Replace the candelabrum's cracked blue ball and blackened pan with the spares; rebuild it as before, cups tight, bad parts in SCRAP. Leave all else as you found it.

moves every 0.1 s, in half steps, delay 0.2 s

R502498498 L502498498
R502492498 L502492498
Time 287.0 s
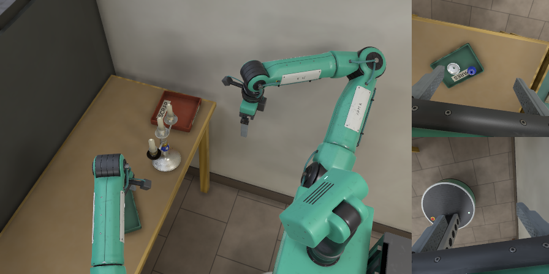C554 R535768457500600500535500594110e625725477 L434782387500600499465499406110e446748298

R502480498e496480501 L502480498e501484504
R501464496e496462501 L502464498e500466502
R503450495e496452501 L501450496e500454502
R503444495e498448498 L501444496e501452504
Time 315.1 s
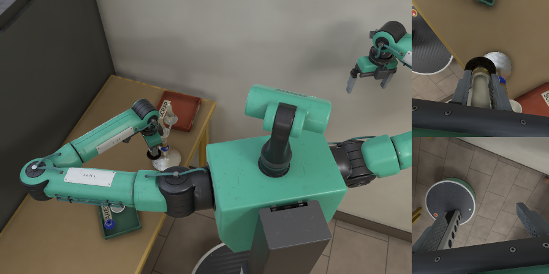C554 R631748475500600501599500516110e694705407 L449808456500600500455500589028e380751394

L500494498
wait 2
L500496498
L500498498502504500510
L500500498502528500508
L500500498500558500500e501492504
L500500498500584500500
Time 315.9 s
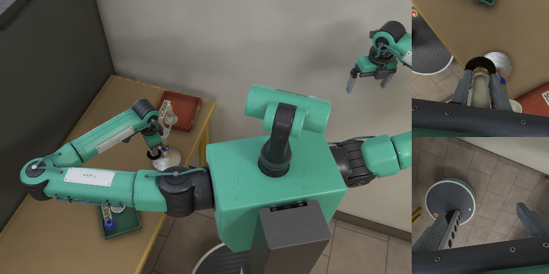C554 R631748475500600501599500516110e694705407 L449808456500600500458500591037e380751393

L500498498502600502500
L500498498502608502500
L502498498500610500500
L502500498500610500500
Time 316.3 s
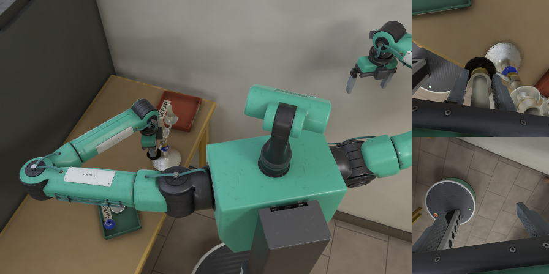C554 R631748475500600500599500516110e694705407 L449808456500600501519499598036e380750393

L500500498500610502500
L500498498500612502500e498492502
L500498498500612500500
L500498498500610500500
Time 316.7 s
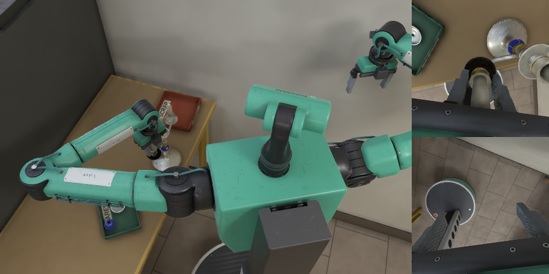C554 R631748475500600501599500516110e694705407 L449808456500600500584500554036e380750394

L500498498502610500500
L500498498502610500500
L500500498500610502500
L500500498500610502500
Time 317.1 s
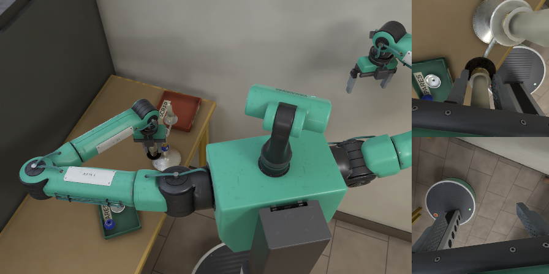C554 R631748475500600501599500516110e694705407 L449808456500600500597500477036e380750393

L500498498500610500500e500494502
L500498498500610500500
L500498498500610500500
L502500498500610500500
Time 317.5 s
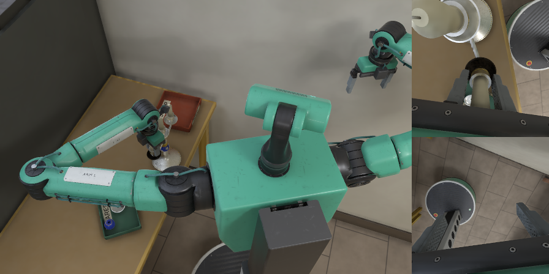C554 R631748475500600501599500516110e694705407 L449808456500600500552500414036e380749394

L500498498500608500500
L500498498502594502500
L500498498502572500464e500492500
L502498498500516500500
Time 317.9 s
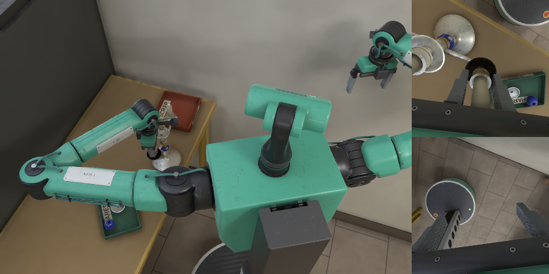C554 R631748475500600501599500516110e694705407 L449808456500600500476500403036e380750394

L500498498500458500500
L500498498500418500500
L500498498500398500500
L500498498500390498500
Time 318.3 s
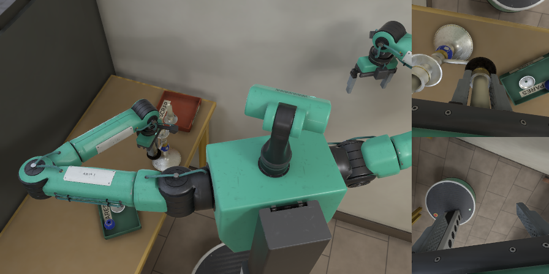C554 R631748475500600501599500516110e694705407 L449808456500600501477501403028e380749394

L500498498500390498500
L500498498500390498500e500500500
L500498498500390498500
L502498498500390498500
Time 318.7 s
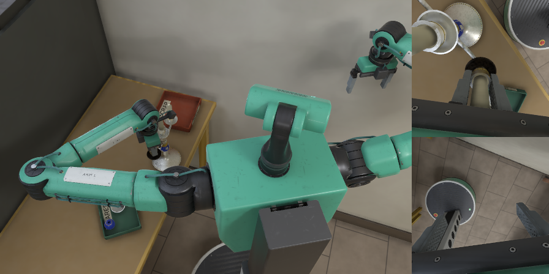C554 R631748475500600501599500516110e694705407 L449808456500600500553500415028e380750394

L502498498500390500500
L500498498500390500500e501498504
L500498498500390498500
L500498498500390498500
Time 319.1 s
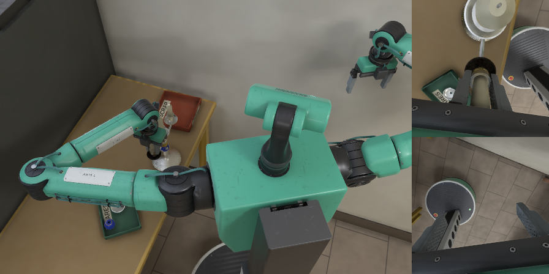C554 R631748475500600501599500516110e694705407 L449808456500600500598500479028e380750394

L502498498500390500500
L502498498500390500500e501500504
L500498498500390500500
L500498498500390498500
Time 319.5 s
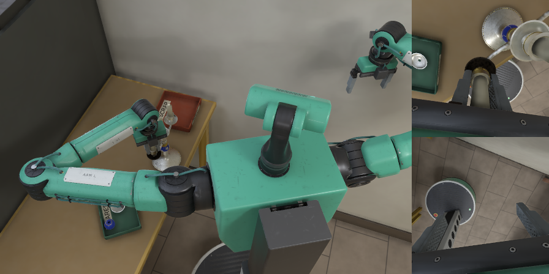C554 R631748475500600501599500516110e694705407 L449808456500600500584500555028e380750394

L502498498500390498500
L502498498500390500500e498498502
L500498498500392500500
L500498498500404500500
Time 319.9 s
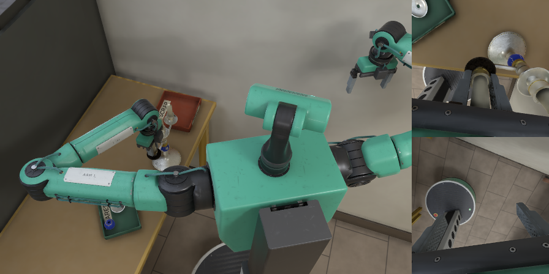C554 R631748475500600501599500516110e694705407 L449808456500600500519500598028e380750394

L500498498500424498500
L502498498500456500500
L500498498500484500500
hold
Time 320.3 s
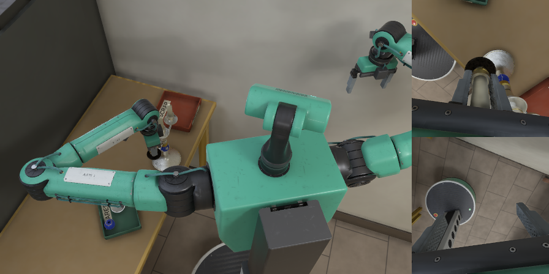C554 R631748475500600501599500516110e694705407 L449807456500600500457500590028e380751393

hold
L502496498
L500494498
hold
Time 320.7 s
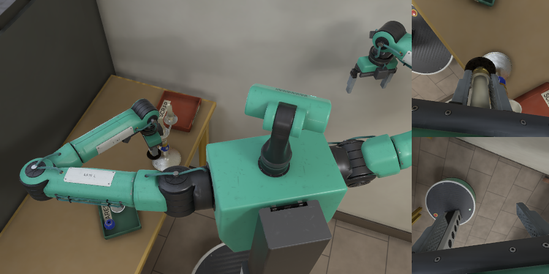C554 R631748475500600501599500516110e694705407 L449807456500600500455500589028e380751394

hold
hold
L502486498
L500476498
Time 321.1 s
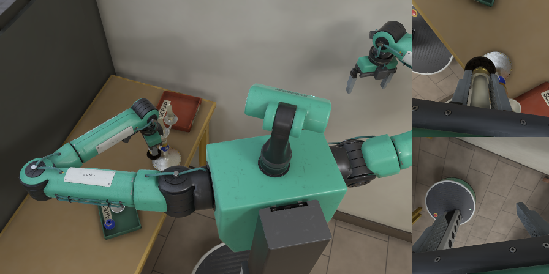C554 R631748475500600501599500516110e694705407 L449807456500600500455500589028e380750393

L491470506
L478474516
L455494536
L434518553
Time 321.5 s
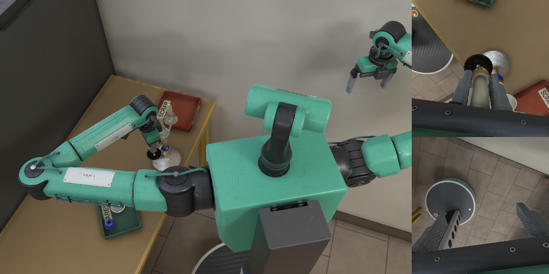C554 R631748475500600501599500516110e694705407 L447802458500600500455500589028e380749393

L417540566
L412552569e501508506
L412562569e502510514
L414568568e506516525
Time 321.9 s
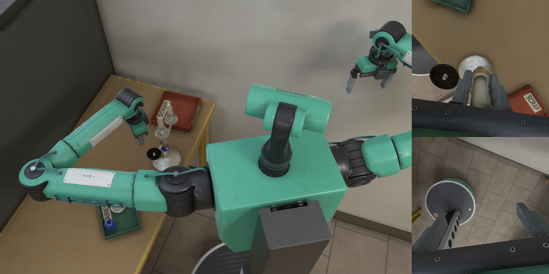C554 R631748475500600501599500516110e694705407 L431809470501600499455501589028e380751393

L419576565e507520531
L421582565e510524539
L428588558e513530543
L437588550e515532542
